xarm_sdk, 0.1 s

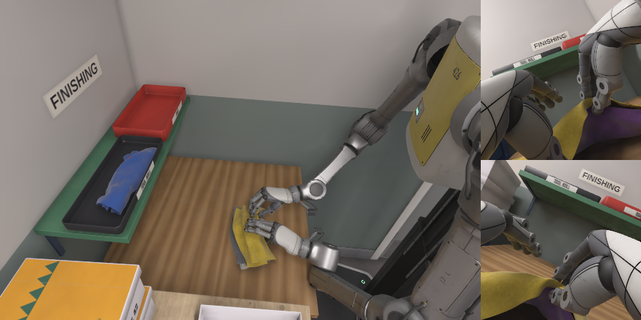R 486 37 77, 53 42 -74, 74 20 64, 2, tips 17 41 134, 24 59 136, 7 60 135, -11 54 132. L 452 93 63, 81 -13 -56, -58 -15 -80, 99, tips 9 7 134, 25 -109 135, 7 -109 135, -12 -109 131. Base. Camera 363 647 885, 22 -71 -66, -94 -33 4
right.set_servo_cartesian([486.4, 36.9, 77.4, 139.0, -12.1, 115.1])
right.set_gripper_position(18)
right.move_thumb(16.9, 40.6, 134.2)
right.move_index(24.3, 58.6, 135.7)
right.move_middle(6.7, 59.5, 135.2)
right.move_ring(-11.1, 54.2, 131.9)
left.set_servo_cartesian([451.9, 93.5, 62.8, -125.2, -11.7, -91.1])
left.set_gripper_position(814)
left.move_thumb(9.2, 6.7, 133.9)
left.move_index(25.1, -108.8, 135.5)
left.move_middle(6.8, -108.8, 135.1)
left.move_ring(-11.6, -109.4, 131.2)
base.move(0.0, 0.0, 0.0)

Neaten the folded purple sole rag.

right.set_servo_cartesian([486.5, 37.0, 77.5, 139.0, -12.1, 115.1])
right.set_gripper_position(0)
right.move_thumb(17.9, 47.6, 132.0)
right.move_index(23.6, 54.3, 134.2)
right.move_middle(5.9, 57.6, 134.3)
right.move_ring(-11.1, 53.9, 131.8)
left.set_servo_cartesian([461.6, 96.3, 63.0, -125.3, -11.7, -91.1])
left.set_gripper_position(812)
left.move_thumb(9.4, 5.8, 133.9)
left.move_index(25.0, -108.1, 135.5)
left.move_middle(6.7, -108.9, 135.1)
left.move_ring(-11.5, -109.4, 131.2)
base.move(-0.1, 0.0, 0.0)
